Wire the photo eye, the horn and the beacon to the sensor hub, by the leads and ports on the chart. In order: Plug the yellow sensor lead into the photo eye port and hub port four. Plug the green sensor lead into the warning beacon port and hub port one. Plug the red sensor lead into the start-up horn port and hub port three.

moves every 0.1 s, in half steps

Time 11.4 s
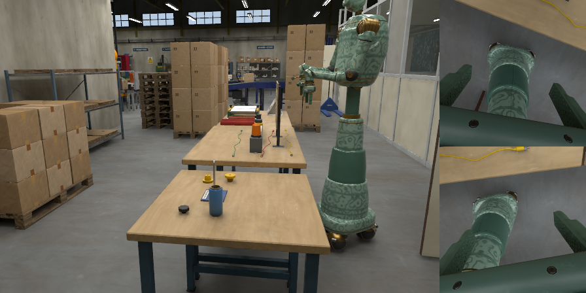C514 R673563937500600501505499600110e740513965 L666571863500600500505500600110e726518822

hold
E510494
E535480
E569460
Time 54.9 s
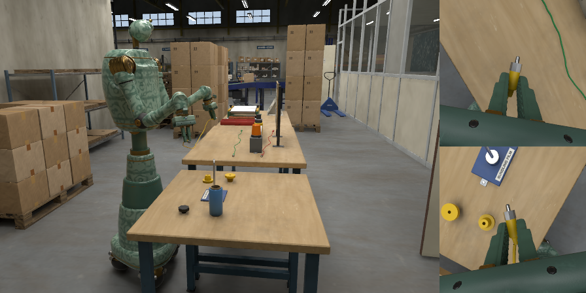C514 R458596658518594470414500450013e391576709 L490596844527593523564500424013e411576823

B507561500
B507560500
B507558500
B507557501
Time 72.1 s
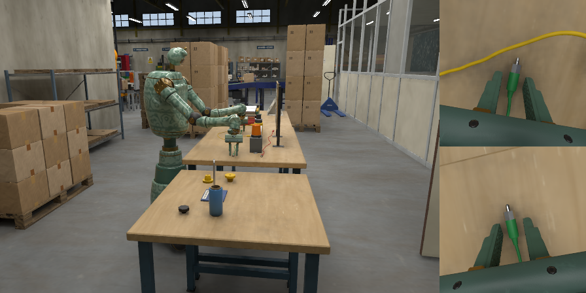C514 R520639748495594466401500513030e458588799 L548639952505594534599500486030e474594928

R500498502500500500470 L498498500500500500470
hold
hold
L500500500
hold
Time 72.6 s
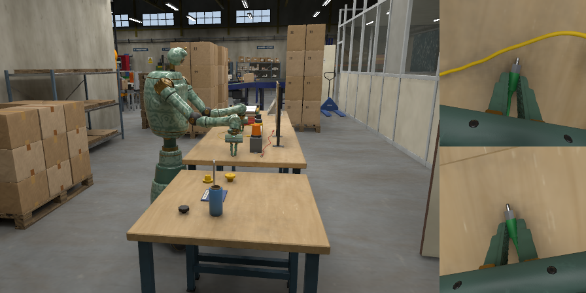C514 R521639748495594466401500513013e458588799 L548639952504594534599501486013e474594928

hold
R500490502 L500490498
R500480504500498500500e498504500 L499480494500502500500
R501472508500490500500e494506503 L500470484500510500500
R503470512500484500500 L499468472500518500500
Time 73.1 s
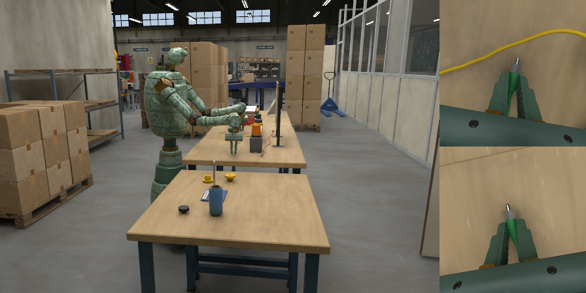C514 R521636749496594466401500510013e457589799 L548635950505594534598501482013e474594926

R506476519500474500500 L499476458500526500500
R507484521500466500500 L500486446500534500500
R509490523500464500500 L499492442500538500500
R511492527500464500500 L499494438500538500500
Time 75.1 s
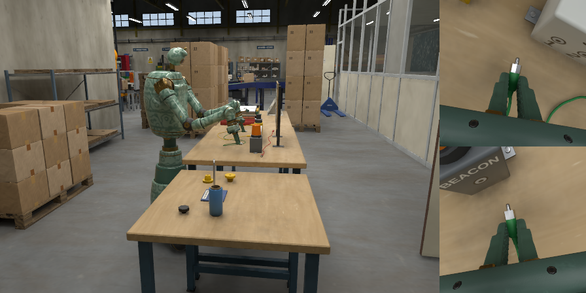C514 R531627778530595489467499405013e447597800 L548627885533594501503501400013e466596913

R517500520502470500500 L508500449500530500500
R522502516500478500500 L517502458500524500500
R523504509500486500500 L521504473498514500500
R519504506 L519504488
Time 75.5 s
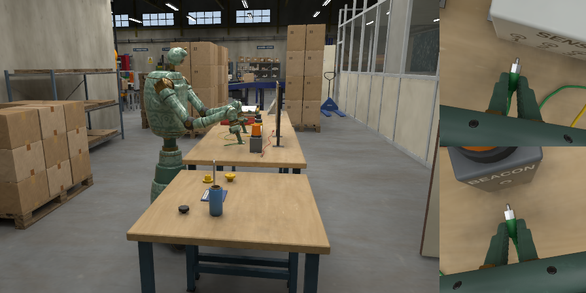C514 R535628781531595495484500401013e450595799 L551628876532595496485500401013e471592912

R510502503
hold
L498498500
hold
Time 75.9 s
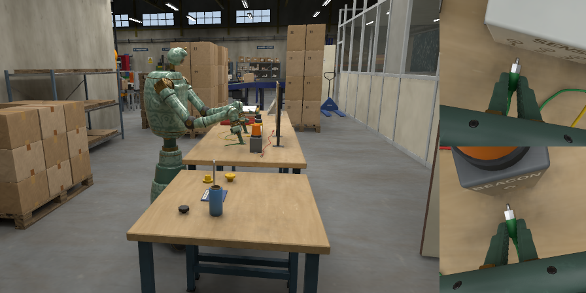C514 R537628782531595495485500401013e451594799 L552628876533594495485500401013e472591912

L500500500
R502498496 L504498503
R507498491 L509496507500502498500e510496513
R509498489 L511496509
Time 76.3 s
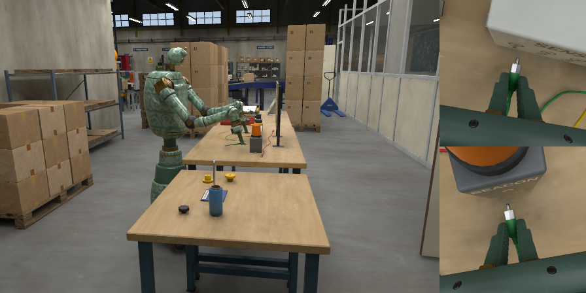C514 R538628781531595495485500401013e452593798 L553628877533594495484500401013e472591913

R509498489 L511498509500500498500
R509498493500500498500 L511498505
R512498497 L512498501
R512498499 L514500498
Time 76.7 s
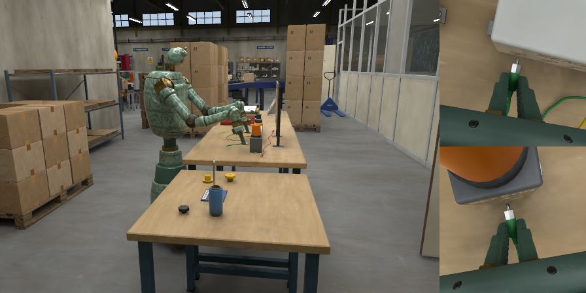C514 R540628779532595495485500401013e453592797 L556628877534594495485500401013e474589914

R514498498 L514498498
R514498498 L514498498
R514498496 L516498496
R518498496 L518500496
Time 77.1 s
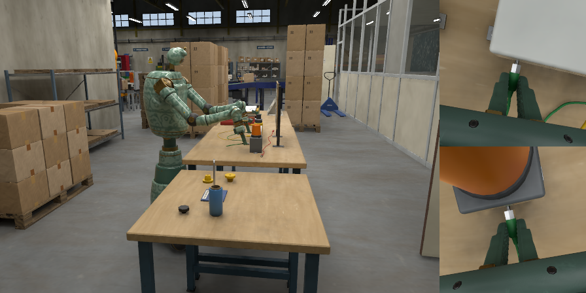C514 R542628779531595495485500401013e456589797 L558628877533594495485500401013e477586914

R522498495 L522500495
R524500495 L526500495
R528500495 L528500495
L522500495
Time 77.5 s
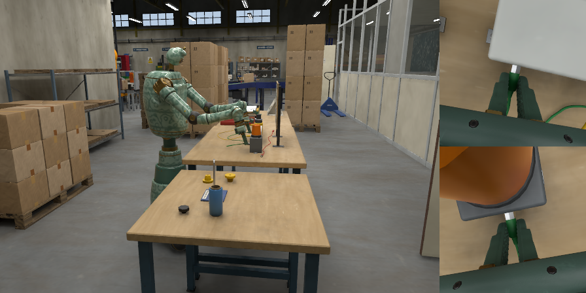C514 R544628779530595495485500401013e458586797 L559628877532595496485501401013e479584914

hold
hold
R512500499 L514500496
R504500500 L506500497
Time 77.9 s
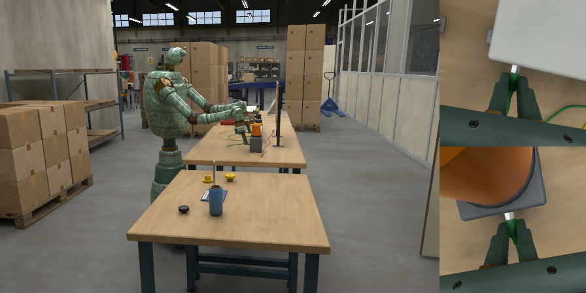C514 R544628779530595495485500401013e458587797 L559628877532595496485501401013e479584914

R498500500 L500500498
R496500500 L498500498
R496498500
hold
R496498500
hold
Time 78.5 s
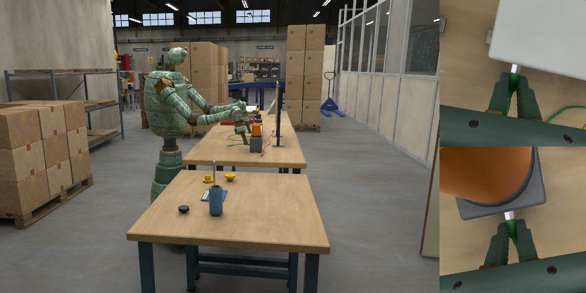C514 R544628779532595495485500401013e456589797 L559628877534594495485500401013e478586914

R496498500500500500515 L498500498500500500515
R498498500
R500498500 L496498500
hold
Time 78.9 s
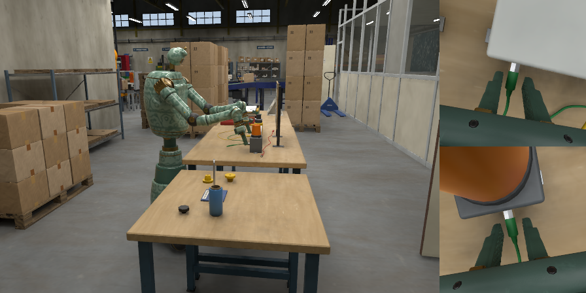C514 R543628778532595495485500401028e456589797 L559628877534594495485501401028e477586914

hold
L500500500
hold
hold
R494490501 L494492501
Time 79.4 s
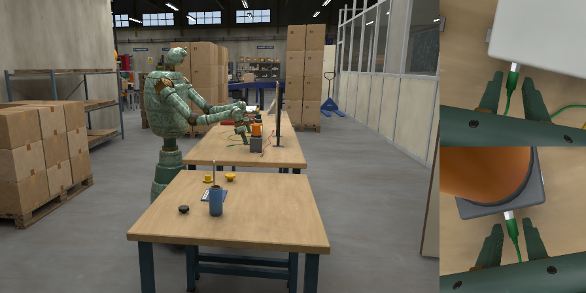C514 R544628779532595495485500401028e456589797 L559628877534594495485500401028e477586914

R488480501 L490486503
R478470501500504500500 L483474506
R473466497502508502500 L479468513500496500500
R477472495504518502500 L481466524500490498500
